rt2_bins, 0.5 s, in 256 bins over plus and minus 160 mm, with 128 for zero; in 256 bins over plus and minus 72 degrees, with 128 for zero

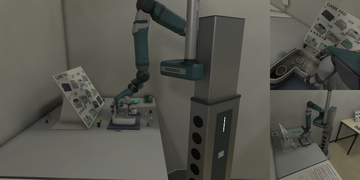R 173 427 823, -19 16 -97, 59 81 2, 45, tips 16 5 124, 16 86 125, 6 45 63. Base. Camera -686 878 1178, 82 -52 -23, -54 -84 -1

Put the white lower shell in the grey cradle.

0 126 127 121 128 128 128 175 128 128 128 128 128 128 128 128 128 128 128 128
